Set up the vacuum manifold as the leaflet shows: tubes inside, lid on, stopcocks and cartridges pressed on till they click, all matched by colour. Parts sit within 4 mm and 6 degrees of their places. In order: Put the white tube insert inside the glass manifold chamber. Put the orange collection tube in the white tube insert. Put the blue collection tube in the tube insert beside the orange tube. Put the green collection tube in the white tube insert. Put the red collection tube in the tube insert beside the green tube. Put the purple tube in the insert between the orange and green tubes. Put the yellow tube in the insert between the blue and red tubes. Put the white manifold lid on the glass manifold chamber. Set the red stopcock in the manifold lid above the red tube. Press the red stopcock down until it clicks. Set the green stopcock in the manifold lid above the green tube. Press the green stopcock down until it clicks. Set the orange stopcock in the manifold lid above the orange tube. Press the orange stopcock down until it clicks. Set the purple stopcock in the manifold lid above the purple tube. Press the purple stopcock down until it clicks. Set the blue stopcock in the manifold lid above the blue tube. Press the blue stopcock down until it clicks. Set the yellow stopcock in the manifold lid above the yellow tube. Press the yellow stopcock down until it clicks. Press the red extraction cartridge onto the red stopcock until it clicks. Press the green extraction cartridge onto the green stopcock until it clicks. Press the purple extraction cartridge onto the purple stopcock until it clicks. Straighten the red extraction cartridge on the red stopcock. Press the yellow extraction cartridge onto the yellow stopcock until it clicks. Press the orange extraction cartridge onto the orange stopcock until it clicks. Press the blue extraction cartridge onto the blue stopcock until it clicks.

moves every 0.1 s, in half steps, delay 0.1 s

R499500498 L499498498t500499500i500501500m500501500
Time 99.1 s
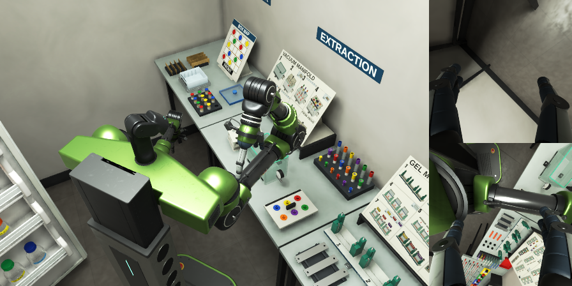C545 R506715448500600500552500585126t500425646i512574647m488574647e546734492 L418879642509588547450545426126t500575645i512426647m488426647e400817545

L495496491502492499500t500491500i500509500m500509500
L487496482502478499500t500488500i500512500m500512500
L478498465504462499500t500489500i500511500m500511500
L470502456505448496500t500489500i500511500m500511500
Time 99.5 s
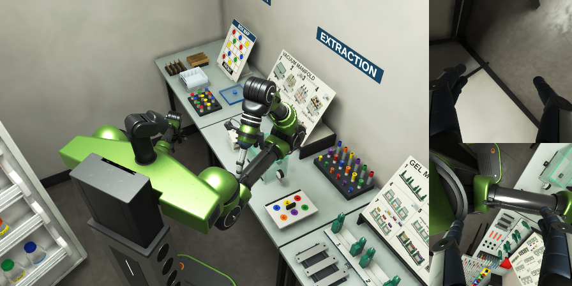C545 R506715448500600500552500585126t500425646i512574647m488574647e546734492 L416879640504587549459546421109t500564646i512438647m488438647e400819542

L463508448504440494500t500489500i500511500m500511500
L460508445505436492500t500489500i500511500m500511500
L460508445505436492500t500489500i500511500m500511500
L459508443505436490500t500489500i500511500m500511500
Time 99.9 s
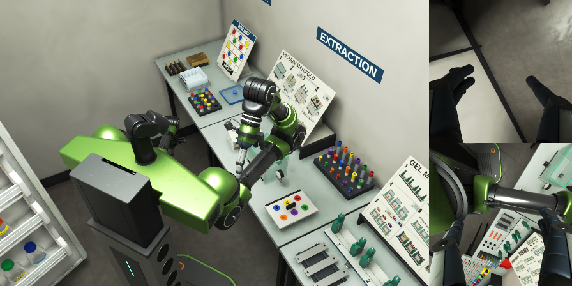C545 R506715448500600500552500585126t500425646i512574647m488574647e545734492 L408880630489586550494550414084t500551646i512450647m488450647e397826533

L460508445503436486500t500489500i500511500m500511500
L460506445503436484500t500489500i500511500m500511500
L460504445502438482500t500489500i500512500m500512500
L458500445500438483500t500488500i500512500m500512500
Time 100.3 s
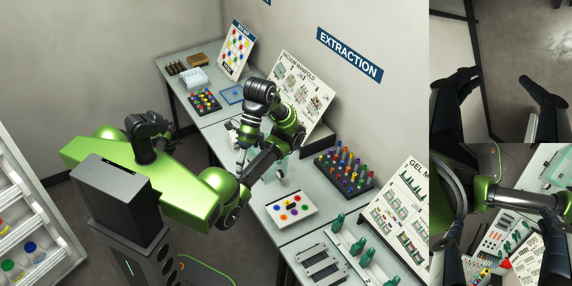C545 R506715448500600500552500585126t500425646i512574647m488574647e545734492 L401882620477586545532550420058t500538646i512463647m488463647e393832525

L456500446499438481500t500488500i500512500m500512500
L458498445499438479500t500487500i500513500m500513500
L458498445499438479500t500493498i500505499m500505499
L458496445499438479500t500478492i500517495m500517495
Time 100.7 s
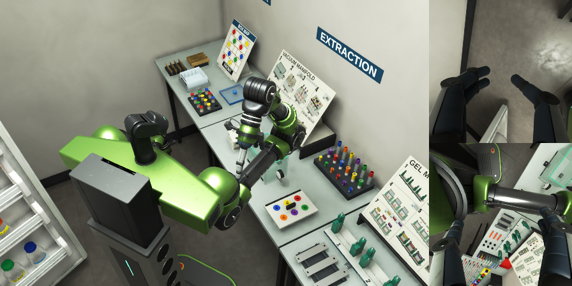C545 R506715448500600500552500585126t500425646i512574647m488574647e545734492 L393882610473590534566543439030t500524646i512477647m488477647e388835517

L456494446499438479500t500494499i500505499m500505499
L456492446499438479500t500482493i500515495m500515495
L456490446497438480500t500508504i500496502m500496502
L459490447495438481500
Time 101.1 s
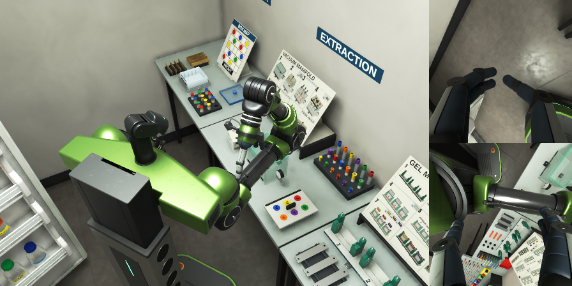C545 R506715448500600500552500585126t500425646i512574647m488574647e545734492 L385881601474594523590532470005t500509641i512488643m488488643e385838508

L459488447495438481500
L457486448493438481500
L456486446494436483500
L456484446494436485500
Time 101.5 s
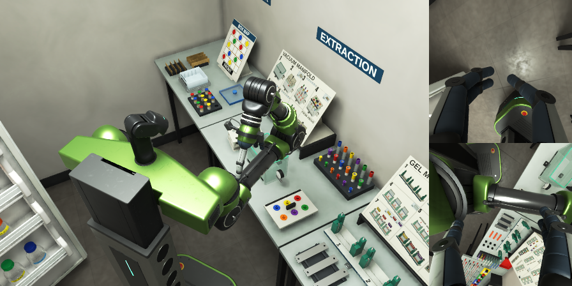C545 R506715448500600500552500585126t500425646i512574647m488574647e545734492 L378878591479597509598521506023t500521646i512481646m488481646e383840501

L459484447493436488500
L459482447493438488500
L459482449492438490500
L459482449493438492500
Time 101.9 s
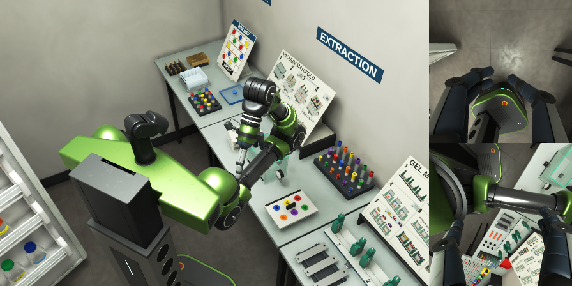C545 R506715448500600500552500585126t500425646i512574647m488574647e545734492 L370876581486599498589514543023t500521646i512481646m488481646e383841494

L464486456494446496500
L471494464495456498500
L483498477497472499500
L491500488
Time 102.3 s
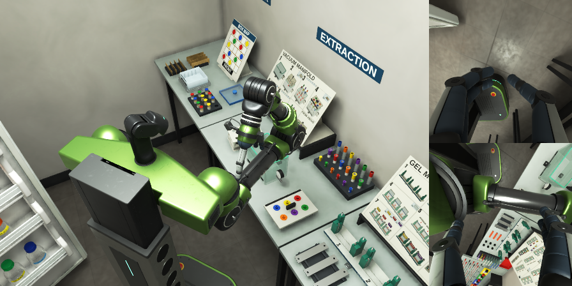C545 R506715448500600500552500585126t500425646i512574647m488574647e545734492 L365874574490599491573514567023t500521646i512481646m488481646e384841489

L497498497500496500500
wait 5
L499498498
hold
hold
hold
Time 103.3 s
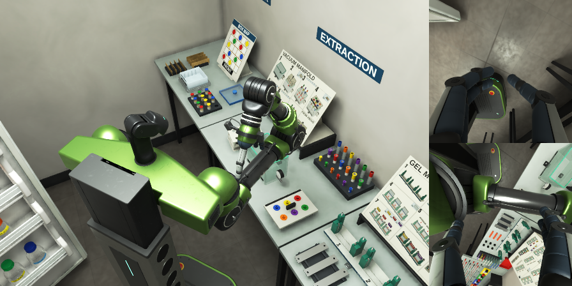C545 R506715448500600500552500585126t500425646i512574647m488574647e545734492 L365874574490599491572514568023t500521646i512481646m488481646e384841489

R499496496 L499498498
R499492496e500494500 L499492498e500492500
R499484496e500486500 L499484498e500484500
R499476498e500478500 L499474498e500474500
R499468498e500470500 L499468498e500468500
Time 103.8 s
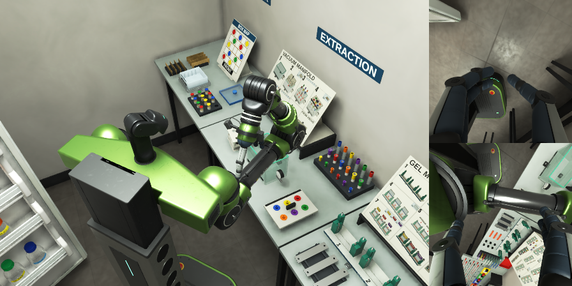C545 R506713448500600500552500585126t500425646i512574647m488574647e546732492 L365871574490599491572514568023t500521646i512481646m488481646e384839489

R499460498e498462501 L499460498e501460502
R499452498e498454501 L499452498e499454503
R499444496e498448501 L499444498e499450503
R499438496e498442501 L500438500e498450505
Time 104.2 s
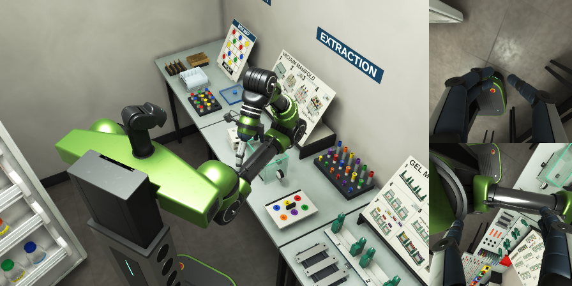C545 R506704448500600500552500585126t500425646i512574647m488574647e545723492 L365863574490599491572514568023t500521646i512481646m488481646e384831489

R499444496e498446501 L500442500e500450504
R499446498e498450501 L499446498e499450503
R499450498e500452500 L499450498e501450502
R499450498e500452500 L499450498e501450502
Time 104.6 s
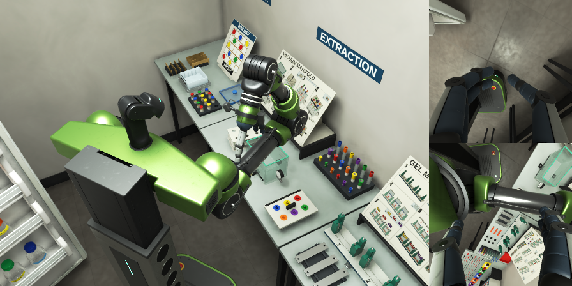C545 R506694448500600500552500585126t500425646i512574647m488574647e545713492 L365853574490599491572514568023t500521646i512481646m488481646e384822489

R499450496e500452500 L499450498e501450502
R499450496e498452501 L499448498e499450503
R499452496e499454503 L499450498e501450502
R499450498e499452503 L499448498e499450503
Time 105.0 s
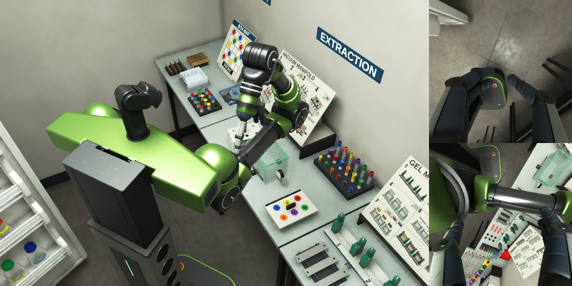C545 R506685447500600500552500585126t500425646i512574647m488574647e545704492 L365844574490599491572514568023t500521646i512481646m488481646e384813489

R499450498e499454503 L499450498e501450502
R499452498e500454500 L499452498e500450500
R499450496e500452500 L499450498e501450502
R499450496e500452500 L499450498e499450503
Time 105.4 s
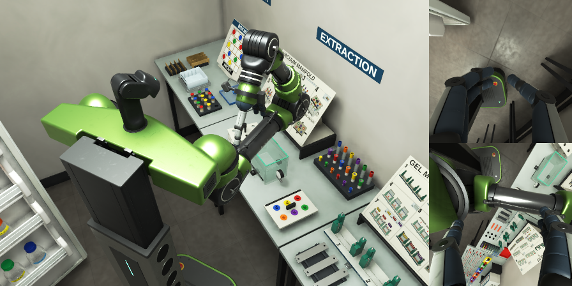C545 R506676448500600500552500585126t500425646i512574647m488574647e545695492 L365835574490599491572514568023t500521646i512481646m488481646e384804489

R499450496e498452501 L499450498e499450503
R499452498e499456503 L500452500e501450502
R499450498e499452503 L500448500e499450503
R499450498e498452501 L499448498e499450503
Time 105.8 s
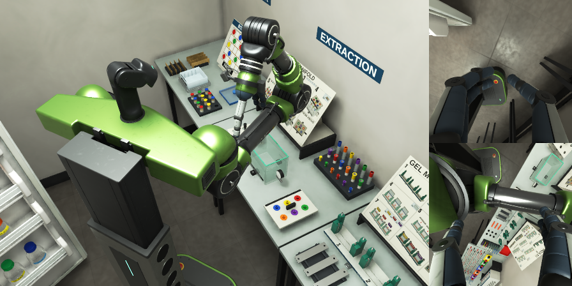C545 R506667448500600500552500585126t500425646i512574647m488574647e545686492 L365826574490599491572514568023t500521646i512481646m488481646e384795489

R499450496e500454500 L499450498e501450502
R499450496e500452500 L499450498e501450502
R499450496e500454500 L499450498e501450502
R499450498e498452501 L499448498e499450503
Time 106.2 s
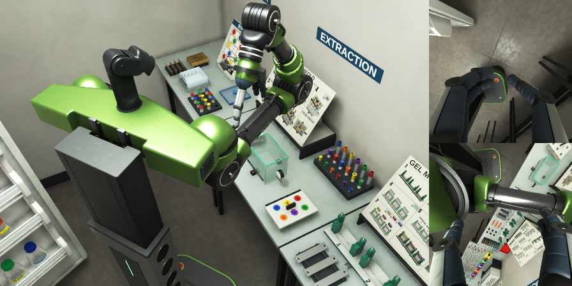C545 R506658448500600500552500585126t500425646i512574647m488574647e545677492 L365817574490599491572514568023t500521646i512481646m488481646e384786489

R499452498e499454503 L499450498e500450500
R499452498e499454503 L499450498e500450500
R499450496e500452500 L499452498e500450500
R499448496e500450500 L499448498e499450503
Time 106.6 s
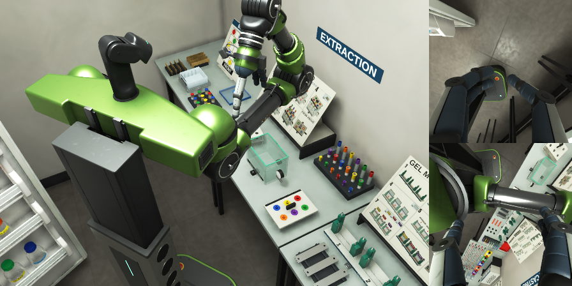C545 R506650448500600500552500585126t500425646i512574647m488574647e545668492 L365808574490599491572514568023t500521646i512481646m488481646e384777489

R499448496e500450500 L499448498e499450503
R499448496e498452501 L499448498e499450503
R499450496e499452503 L499450498e499450503
R499452498e499454503 L499452498e501450502
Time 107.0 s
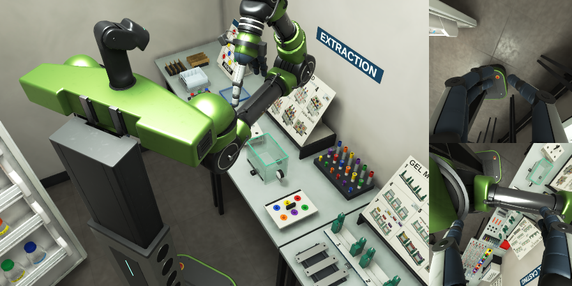C545 R506640448500600500552500585126t500425646i512574647m488574647e545659492 L365799574490599491572514568023t500521646i512481646m488481646e384768489

R499452498e499454503 L499450498e501450502
R499450498e499454503 L499450498e501450502
R499452496e500454500 L499450498e501450502
R499456496e501458502 L499456498e500450500
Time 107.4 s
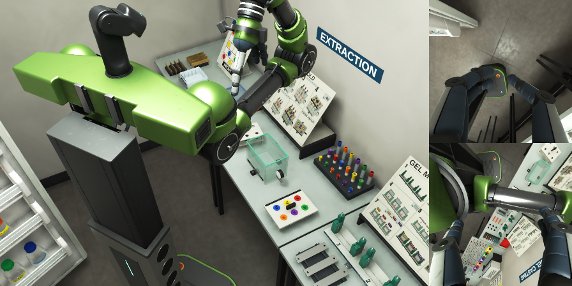C545 R506631448500600500552500585126t500425646i512574647m488574647e545650492 L365790574490599491572514568023t500521646i512481646m488481646e384759489

R499464496e501464502 L499462498e501452497
R499470496e501472502 L499470498e500462500
R499480496 L499478498e500476500
R499488498 Le501488502
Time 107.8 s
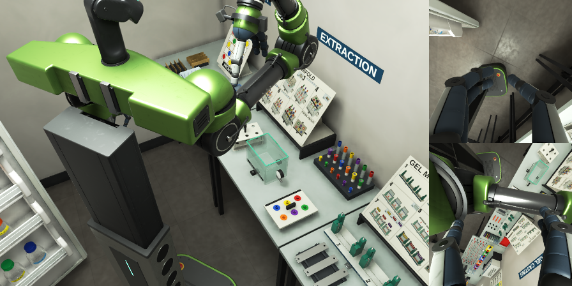C545 R506626448500600500552500585126t500425646i512574647m488574647e546645492 L365785574490599491572514568023t500521646i512481646m488481646e384751489

R499494498
hold
hold
L483496489505510509500
L465498481513520517500
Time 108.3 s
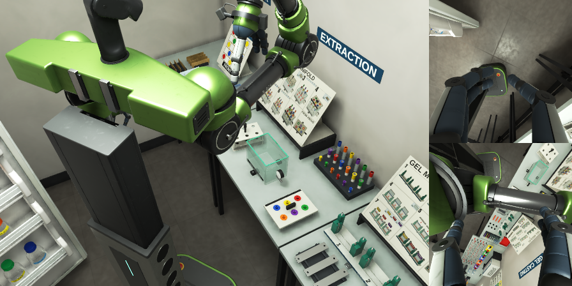C545 R506625448500600500552500585126t500425646i512574647m488574647e546644492 L365784574490599491572514568023t500521646i512481646m488481646e384751488

L446504469519534527500
L433510463521542533500
L425516460521548539500
L421518460518548542500
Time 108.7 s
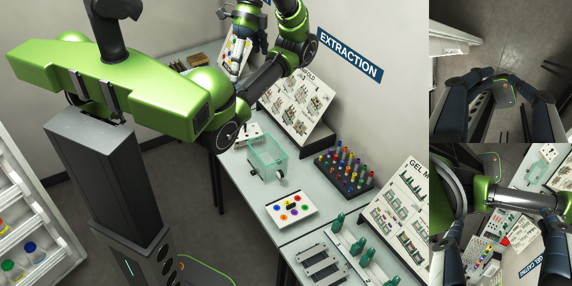C545 R506625448500600500552500585126t500425646i512574647m488574647e545644492 L354785569473596506582520553023t500521646i512481646m488481646e388751478

L417518456514550544500
L413516458511550545500
L411518457507550547500
L406516456501550547500
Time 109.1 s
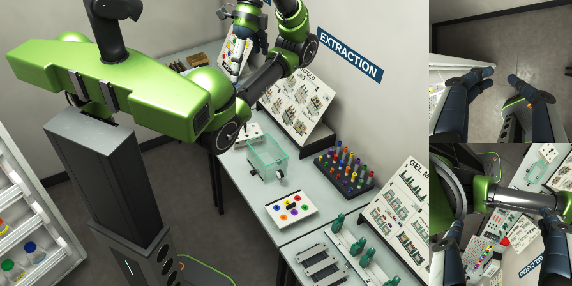C545 R506625448500600500552500585126t500425646i512574647m488574647e545644492 L339788563453585526587539529023t500521646i512481646m488481646e395750470

L403516453495550544500
L398512451488552543500
L394510450483552541500
L389508450476552537500
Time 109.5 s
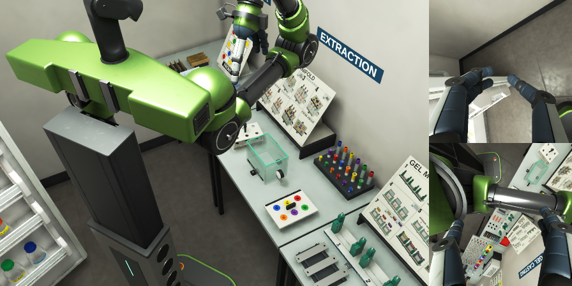C545 R507625448500600500552500585126t500425646i512574647m488574647e545644492 L321791555443571541578562500023t500521646i512481646m488481646e399749471

L387506451471552530500
L387504451464552522500
L386500453459550516500
L389496454457550510500
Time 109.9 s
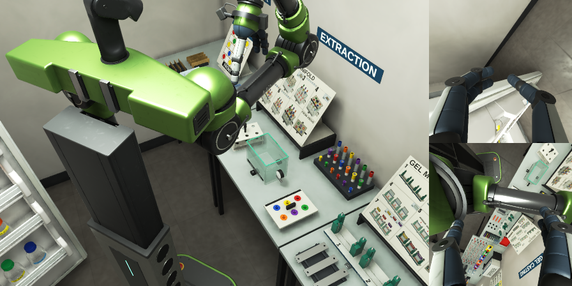C545 R507625448500600500552500585126t500425646i512574647m488574647e546644492 L301792546445569547560572464023t500521646i512481646m488481646e391751481

L391494456456550502500
L396490458456550495500
L400488461456550491500
L404488461455550487500
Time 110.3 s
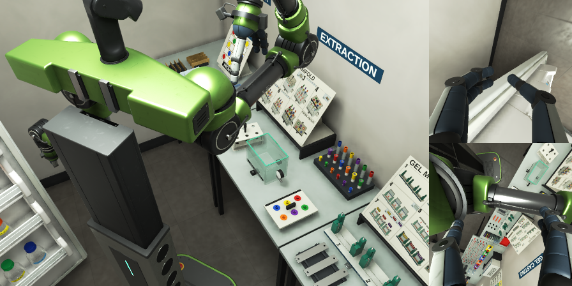C545 R506625448500600500552500585126t500425646i512574647m488574647e546644492 L282792538459581542542558430023t500521646i512481646m488481646e371750491

L407486463457548482500
L409486464458548480500
L414486466463548476500
L419488467465546475500
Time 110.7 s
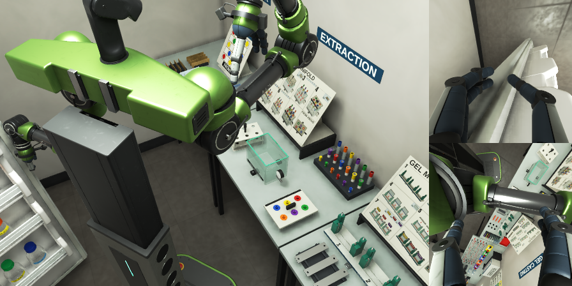C545 R506625448500600500552500585126t500425646i512574647m488574647e546644492 L267790532481594529521533408025t500521646i512480646m488478647e351743499

L499502498499500498500
Lm500504499
L497506497m500505499
Lm500506499
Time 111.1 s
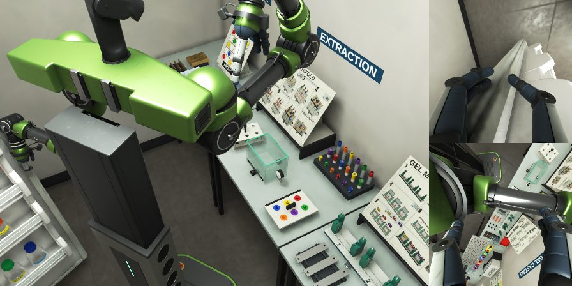C545 R507625448500600500552500585126t500425646i512574647m488574647e546644492 L267790531482594528520531407025t500521646i512480646m488477647e351743498

hold
L497502499m500507499
L503500514503504501500m500507499
L509496531503512503500m500507499
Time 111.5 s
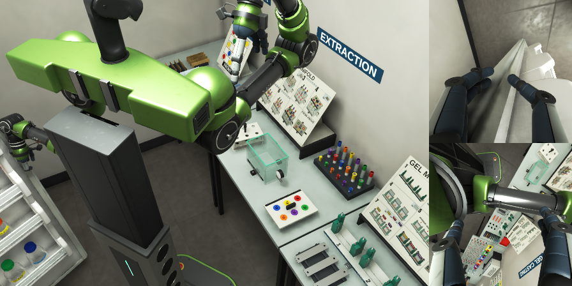C545 R506625448500600500552500585126t500425646i512574647m488574647e545644492 L267790532482594528520531407025t500521646i512480646m488478647e352744499

L518494547503518503500m500506499
L524490557501522504500m500499500
L526490563502524506500m500497500
L526488563505526507500
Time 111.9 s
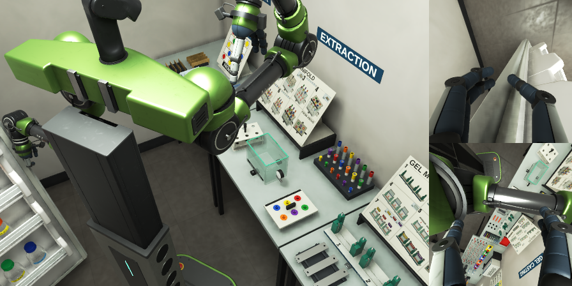C545 R506625448500600500552500585126t500425646i512574647m488574647e545644492 L270789540483594531508533406022t500521646i512480646m488483646e354744501

L525488561504526505500
L525490559504524505500m500499500
L522490554502522506500
L519492544504518505500
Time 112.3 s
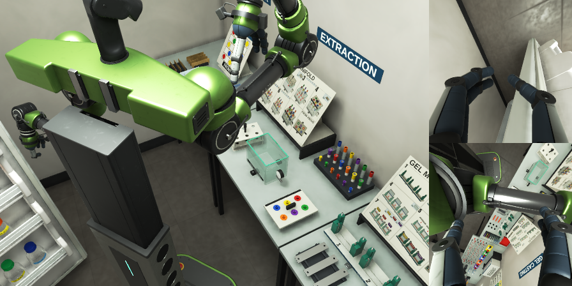C545 R506625448500600500552500585126t500425646i512574647m488574647e545644492 L274788552485592535492534406023t500521646i512480646m488481646e356744503

L512494527503512503500
L507496512
L503498503500502500500
hold
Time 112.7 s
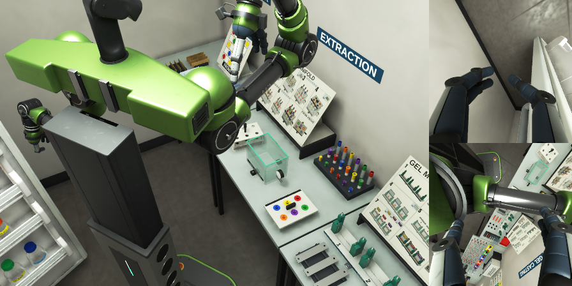C545 R506625448500600500552500585126t500425646i512574647m488574647e545644492 L276787557486592537485535408023t500521646i512480646m488480646e357744504

hold
L499498496
hold
B500500498
